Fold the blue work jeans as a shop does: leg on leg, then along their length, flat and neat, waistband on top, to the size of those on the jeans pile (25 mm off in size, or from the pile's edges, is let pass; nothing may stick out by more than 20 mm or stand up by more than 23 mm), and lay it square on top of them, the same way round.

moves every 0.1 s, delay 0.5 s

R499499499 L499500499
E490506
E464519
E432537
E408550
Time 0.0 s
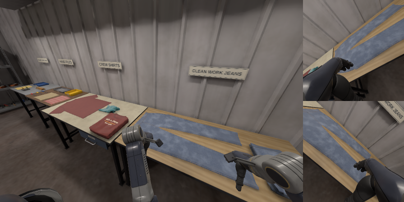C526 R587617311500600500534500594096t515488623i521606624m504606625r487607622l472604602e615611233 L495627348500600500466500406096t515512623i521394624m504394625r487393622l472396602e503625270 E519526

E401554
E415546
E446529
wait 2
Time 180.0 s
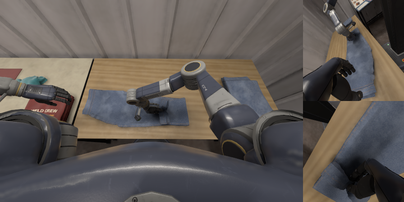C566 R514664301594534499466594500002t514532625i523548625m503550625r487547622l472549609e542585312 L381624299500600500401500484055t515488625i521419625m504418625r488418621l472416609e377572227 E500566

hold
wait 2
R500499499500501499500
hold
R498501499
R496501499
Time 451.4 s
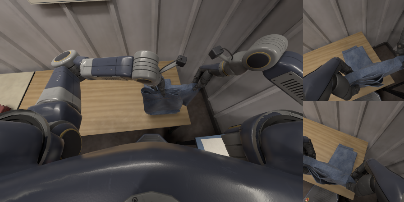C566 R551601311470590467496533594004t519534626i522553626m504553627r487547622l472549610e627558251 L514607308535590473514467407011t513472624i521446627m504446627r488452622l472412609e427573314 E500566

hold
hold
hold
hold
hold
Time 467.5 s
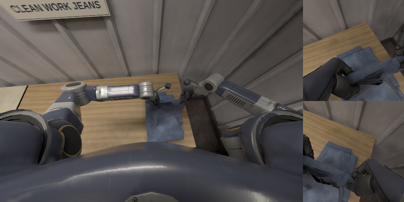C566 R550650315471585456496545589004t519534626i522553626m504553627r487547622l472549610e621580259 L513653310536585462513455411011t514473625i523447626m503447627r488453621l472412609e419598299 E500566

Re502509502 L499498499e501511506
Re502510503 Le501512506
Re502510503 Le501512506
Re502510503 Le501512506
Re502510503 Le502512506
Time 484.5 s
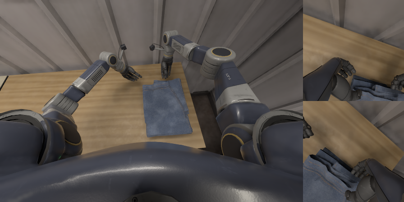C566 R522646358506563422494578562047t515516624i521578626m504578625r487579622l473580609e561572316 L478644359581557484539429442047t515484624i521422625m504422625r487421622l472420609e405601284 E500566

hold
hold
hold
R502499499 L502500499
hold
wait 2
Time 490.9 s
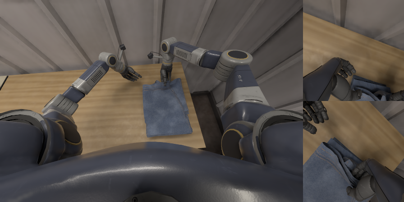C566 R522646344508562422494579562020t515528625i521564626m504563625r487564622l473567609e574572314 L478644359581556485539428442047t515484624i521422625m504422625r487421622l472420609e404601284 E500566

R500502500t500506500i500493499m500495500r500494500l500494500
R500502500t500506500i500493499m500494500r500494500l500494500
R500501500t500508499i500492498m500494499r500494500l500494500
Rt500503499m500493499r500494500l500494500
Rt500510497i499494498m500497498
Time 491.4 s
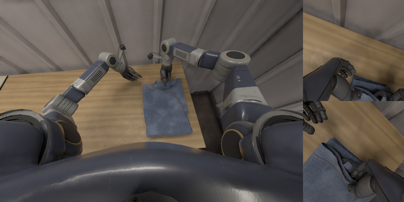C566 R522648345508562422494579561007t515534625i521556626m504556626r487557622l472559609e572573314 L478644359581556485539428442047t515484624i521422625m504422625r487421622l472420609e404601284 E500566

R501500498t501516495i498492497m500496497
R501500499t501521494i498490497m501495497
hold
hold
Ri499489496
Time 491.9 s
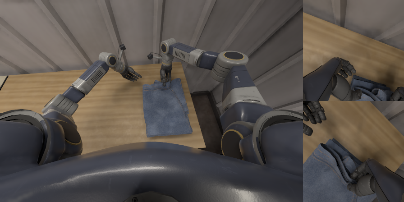C566 R522648346508562422494579561004t515533626i522553626m504552627r487548622l472550610e572574314 L478644359581556485539428442047t515484624i521422625m504422625r487421622l472420609e404601284 E500566

Rt502519494i499488496
hold
hold
Rm500493497
hold
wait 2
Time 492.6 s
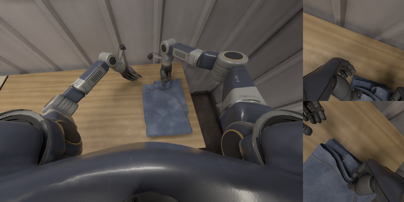C566 R522649346508562422494579562003t515535626i522553626m504553627r487547622l472549609e572574314 L478644359581556485539428442047t515484624i521422625m504422625r487421622l472420609e404601284 E500566

R501499501t501520493
R501499503
R500499504
R501499505501501500500
R501499506
R501499506
R501499506
R501499506
R501499506
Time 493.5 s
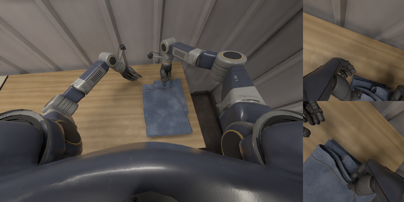C566 R522648348508562422494579562003t515535626i522553626m504553627r487547622l472549609e570574314 L478644359581556485539428442047t515484624i521422625m504422625r487421622l472420609e404601284 E500566

R501499506
R501499505
R501499504
R501499503
hold
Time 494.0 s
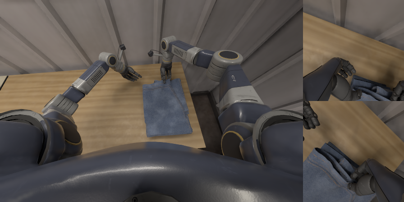C566 R522648352507562422495578562003t515535626i522553626m504553627r487547622l472549609e566574315 L478644359581556485539428442047t515484624i521422625m504422625r487421622l472420609e404601284 E500566

hold
hold
hold
hold
R501500501
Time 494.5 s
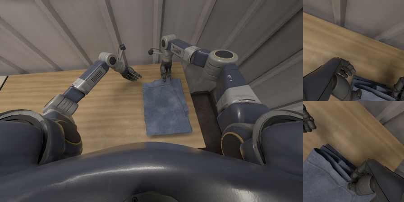C566 R523648355507562422495578562003t515535626i522553626m504553627r487547622l472549609e563574316 L478644359581556485539428442047t515484624i521422625m504422625r487421622l472420609e405601284 E500566

R501502502500500501500
R501503502
R500502502
R500501501
hold
R501499499
hold
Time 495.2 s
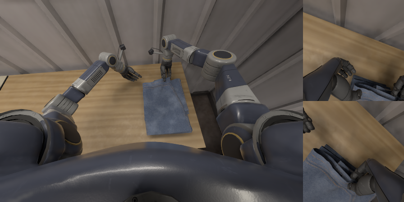C566 R523650356507562422494578562003t515535626i522553626m504553627r487547622l472549609e562574316 L478644359581556485539428442047t515484624i521422625m504422625r487421622l472420609e405601284 E500566

hold
Rt501518494i498491497m500494497r500501500l500501500
R500498499t501508497i499499499m500502498r500507500l499507501
R500497499500499500500t500496498i499510499m500509498r499519502l499514501
Rt500492499i500510499m500513499r500518500l500517500
Rt500491499i500515499m500512500r501511499l501509499
Ri500510499m500506500r501505498l501506499
Rt500498500i500504500l500504499
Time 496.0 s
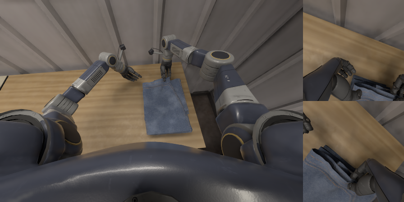C566 R523650356507562422494578562004t515535626i521553626m504554627r487549622l472552610e561575316 L478644359581556485539428442047t515484624i521422625m504422625r487421622l472420609e405601284 E500566

Rr500501500
R501499498i500499500
Ri500499500
hold
hold
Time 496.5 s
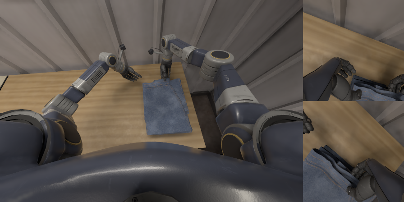C566 R523649356508562422493578562027t515526624i521569625m504567625r488568621l473568609e561574316 L478644359581556485539428442047t515484624i521422625m504422625r487421622l472420609e404601284 E500566

R501499500501500500500
R501499502
R501499505502500500500
R500499507502500500500
R501499508503500500500
R501500509503500500500
R502500510503501500500
R502499509503501500500
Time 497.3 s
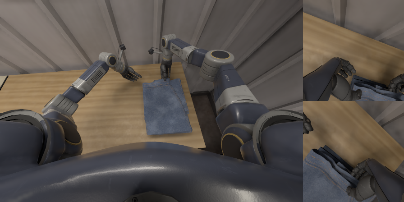C566 R523649357508563423494578563026t515526624i521567626m504567625r488568622l472570609e560574316 L478644359581556485539428442047t515484624i521422625m504422625r487421622l472420609e404601284 E500566

R501499508503500500500
R501499507503500500500
R501499505
R501499503502500500500
hold
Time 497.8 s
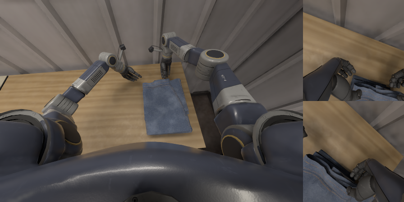C566 R523649364507567426494574567026t515526624i521567626m504567625r488568622l472570609e555574316 L478644359581556485539428442047t515484624i521422625m504422625r487421622l472420609e405601284 E500566

hold
hold
hold
hold
R501499497
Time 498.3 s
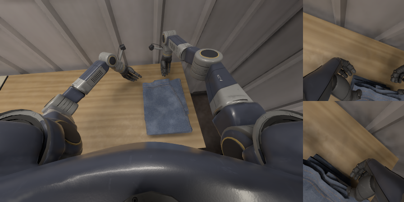C566 R523650368507570429494572570026t515526624i521567626m504567625r488568622l472570609e552573316 L478644359581556485539428442047t515484624i521422625m504422625r487421622l472420609e405601284 E500566

hold
hold
hold
R500495497
R498490495502500501500e514492502
R498486492504499501500e527488502
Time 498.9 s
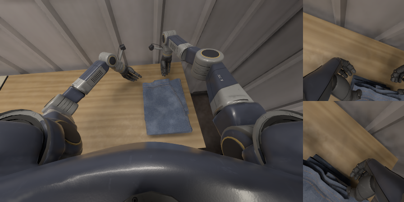C566 R523650368507570429494572570026t515526624i521567626m504567625r488568622l472570609e552573316 L478644359581556485539428442047t515484624i521422625m504422625r487421622l472420609e405601284 E500566

R499483488505499501500
R499483483506500501500
R501485479507500501500
R502489475507500501500
R502492474507500501500
R502498473506500501500e525495491
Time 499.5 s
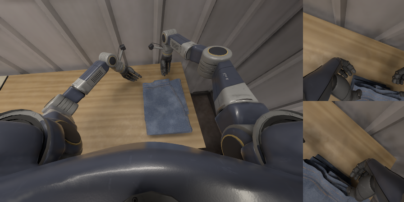C566 R522645366507573432493569572026t515526624i521567626m504567625r488568622l472570609e564569317 L478644359581556484539428442047t515484624i521422625m504422625r487421622l472420609e405601284 E500566

R503502474505500501500e520496492
R502505477503500501500
R502508482
R501509489500500500500
R500509494
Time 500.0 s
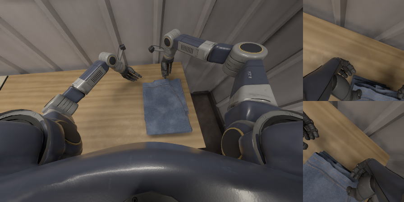C566 R523640353506582443492557582026t515526624i521567626m504567625r488568622l472570609e583565312 L478644359581556485539428442047t515484624i521422625m504422625r487421622l472420609e404601284 E500566

R500505497
hold
hold
hold
hold
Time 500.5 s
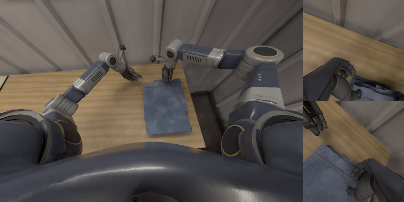C566 R524644345505584446492554584026t515526624i521567626m504567625r488568622l472570609e588566309 L478645359581556485539428442047t515484624i521422625m504422625r487421622l472420609e404602284 E500566

hold
R500500500
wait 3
R500500499
R500502500
R500503499501500500500
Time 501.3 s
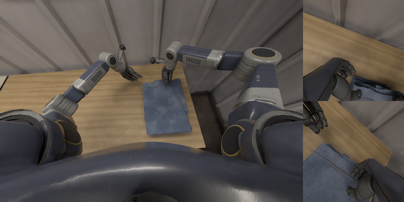C566 R524645345505584446492554583026t515526624i521567626m504567625r488568622l472570609e588566309 L478645359581556485539428442047t515484624i521422625m504422625r487421622l472420609e404601284 E500566

R500504499
R501504499
R500503499
R500503499
R500504498
R500504498
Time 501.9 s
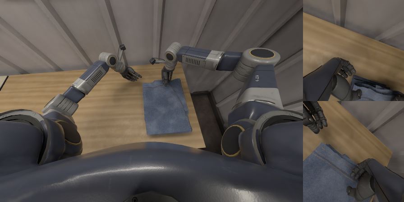C566 R523646345505584446492554584026t515526624i521567626m504567625r488568622l472570609e588567309 L478645359581556485539428442047t515484624i521422625m504422625r487421622l472420609e405601284 E500566

R500503499
R500503499
R500504499
R501504499
R501504499
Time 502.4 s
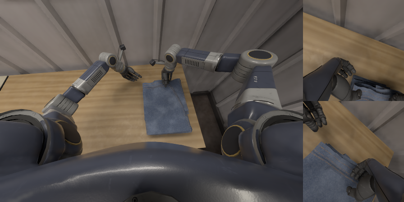C566 R523649345505584446492554584026t515526624i521567626m504567625r488568622l472570609e587569309 L478645359581556485539428442047t515484624i521422625m504422625r487421622l472420609e404601284 E500566

R501504499
R500504499e498500501
R500504499m500502501e498500501
R500504499e497503501
R500504499i500502500e499501500
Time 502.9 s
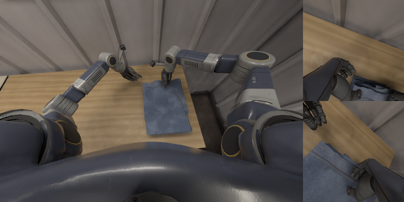C566 R524651346505584447492554584026t515526624i521567625m504567625r488568622l472570609e587570309 L478645359581556485539428442047t515484624i521422625m504422625r487421622l472420609e405601284 E500566

R501499499m500504501r500501500e500500500
Rm500505502
Ri500503501
Rm500505502
Rm500505501
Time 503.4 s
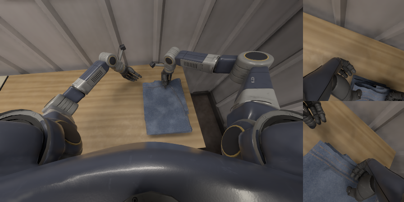C566 R523652346505585447492553584024t515526624i521565625m504565625r488567622l472570609e586570310 L478644359581556485539428442047t515484624i521422625m504422625r487421622l472420609e405601284 E500566

Ri500503500
hold
R500500500
R500498500
R501498501500501501500
R501498503
R501499504i501502501m500504501
R501499504
R501499503
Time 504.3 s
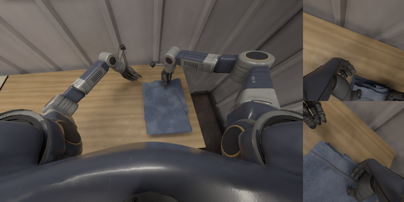C566 R523651346506584447492554584026t515526624i521567625m504567625r488568622l472570609e586569310 L478644359581556485539428442047t515484624i521422625m504422625r487421622l472420609e405601284 E500566

R501500503i500502501
R501500502
hold
hold
R501497500i499502500
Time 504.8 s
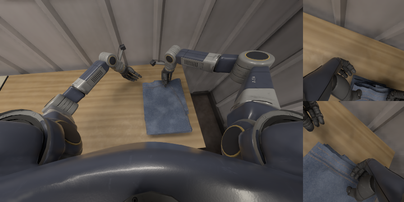C566 R524651347504584446492554584027t515526624i522567625m504568625r488568622l472570609e586569310 L478644359581556485539428442047t515484624i521422625m504422625r487421622l472420609e404601284 E500566

R501493500500500499500
R501489501
R501486501m500501500
R502484502499500500500i500499500
R502484503498500500500m500498499
R501485506498500500500m500497499
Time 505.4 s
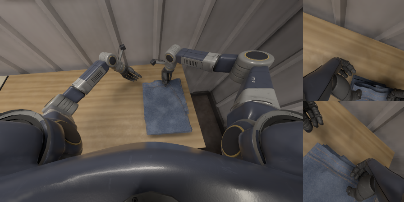C566 R524649348505584446492554584028t515526624i521568626m504569626r488568622l472570609e586569310 L478644359581556485539428442047t515484624i521422625m504422625r487421622l472420609e404601284 E500566

R501487510497500500500
R502491513497500500500
R502494515497500499500e485497507
R503496516497500499500e484497507
R503498516497500500500e483500507
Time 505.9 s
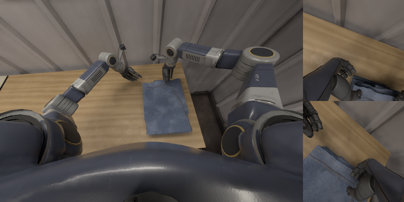C566 R525642350505583445493555583028t515526624i521568626m504569625r488568622l472570609e586565310 L478644359581556485539428442047t515484624i521422625m504422625r487421622l472420609e404601284 E500566

R503499515498500500500
R503499513498500500500
R502499510
R501499506499500500500
R501499502
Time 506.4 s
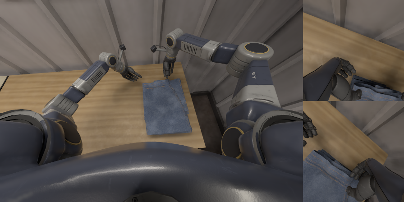C566 R526638358506580440493560579027t515526624i521568626m504567625r488568622l472570609e579564313 L478645359581556485539428442047t515484624i521422625m504422625r487421622l472420609e405602284 E500566

hold
hold
R505496497t500496500i500503499m500504500r500504500l500504500 L498496495t500504500i500496500m500496500r500496499l500496500
R510492494500502501500t500488500i500512499m500512500r500511500l500512500 L495491491501501501500t500508500i500492500m500492500r500493499l500492500
R515488490500504503500t500483500i500517500m500515500r500515500l501515501 L492487485501502501500
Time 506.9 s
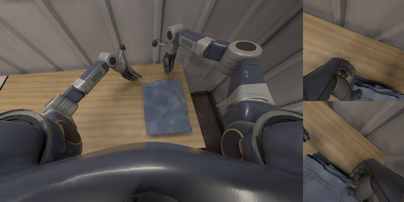C566 R527638364506577437493563577027t515526624i521568626m504567625r488568622l472570609e574565315 L478644359581556485539428442047t515484624i521422625m504422625r487421622l472420609e404601284 E500566

R519485486501505505500m500513500r500512500 L490484480501502501500
R522484482501506506500r500508500e536494484 L490483476502503501500
R524485478500507506500l500502499 L490484473502504501500l500499500
R525487477500507507500 L490485472502504501500e487499481
R525488476500507507500 L490486472502503501500l500499499
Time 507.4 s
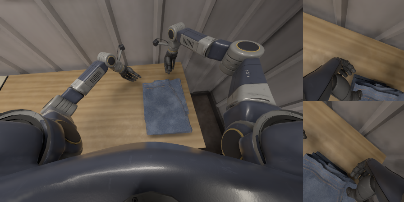C566 R530636363504577437494563577042t515518625i521576625m504576625r488576622l472579609e580564313 L476642356580557484539429441058t515489624i521417625m504416625r487416621l472413610e402601281 E500566

R525490475500508507500 L491488472502503501500
R525491475500508507500e533502466 L492489471502504500500
R524493474501508507500e530503464 L492490470501504501500
R523494472501508507500e527505462 L493491471502503501500l500498499
R523494472500507507500e524507460 L495493471502503500500
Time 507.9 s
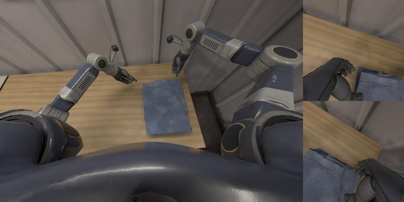C566 R541628352486578439496561579062t515508624i521585626m504585625r488586622l473587609e602562300 L470634343578560482537432436063t515492624i521414625m504414625r487415621l472411609e395602270 E500566

R523495472500507507500e521508458 L495493471502503500500
R522496471501508507500e518507456 L495493471502503501500l499496499
R521496471501508508500e514508455 L496494471502503501500l499496499
R521496471500508508500 L496495471502504501500l499497499
R521497470501507507500 L496495471501504501500l499498499e498497475
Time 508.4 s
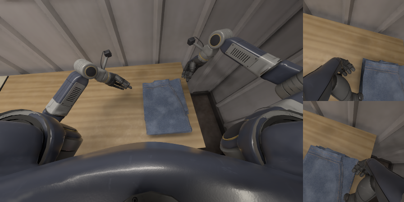C566 R555624337465575444501560580062t515508624i521585626m504585625r488586622l473588609e618565279 L465628326576561480534436431063t515492624i521414625m504414625r487415621l473415610e392604255 E500566

R520498470501507507500 L497496471501503500500l500499500e498495472
R520498470500508507500 L497496472502503500500l500501500
R518498472500507506500 L497496474502503500500l500501500
R516499475501506505500 L497497476501502500500l500501500
R512500481501505505500 L498498482501502501500e498491481
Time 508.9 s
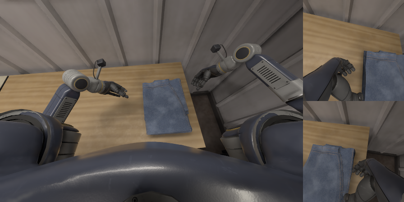C566 R566622323448570452504559581062t515508624i521585626m504585625r488586622l473588609e626570252 L463625312574563479531439427063t515492624i521414625m504414625r487415621l473412609e391604240 E500566

R508500487500503504500 L499499487e496489487
R504500493 L499500493500501500500e497493492
R501500498500500500500
L499500500
hold
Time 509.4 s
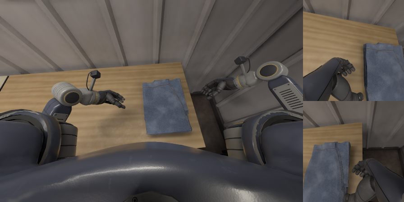C566 R576621308433564462509557581062t515508624i521585626m504585625r488586622l473588609e623575229 L461623297573565478528442424063t515492624i521414625m504414625r487415621l472412609e391600225 E500566

hold
hold
R500501499499502500500t500505500i500496500m500495500r500495500l500494500
R501504499497504500500
R502507499495506499500t500505500i500496500m500495500r500495500l500495500e502495501
